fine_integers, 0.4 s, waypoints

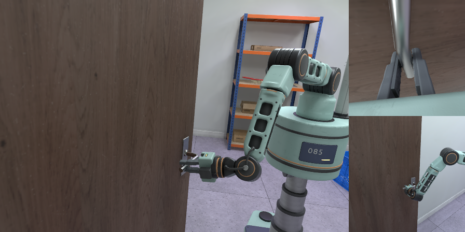R 473 -576 1012, -25 -95 -20, -8 22 -97, 16. Camera 1245 -501 1416, -95 -12 -28, -14 99 6
47296,-57601,101223,-1406,-22498,18088,1557

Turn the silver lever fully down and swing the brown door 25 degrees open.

48191,-55868,101335,-2024,-22451,18238,0
